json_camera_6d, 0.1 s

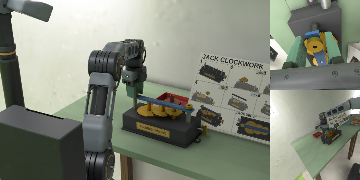R 0 9 1823, 3 91 41, 61 -34 72, 38. Base. Camera 893, -3 -91 -41
{"arm": {"position": [0.000, 0.009, 1.823], "rotation": [-0.793, -0.229, 0.565, 0.609, -0.341, 0.716], "gripper": 0.038}, "base": [0.000, 0.000, 0.000]}

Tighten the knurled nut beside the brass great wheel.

{"arm": {"position": [0.000, 0.009, 1.824], "rotation": [-0.978, -0.061, 0.201, 0.209, -0.406, 0.890], "gripper": 0.038}, "base": [0.000, 0.000, 0.000]}
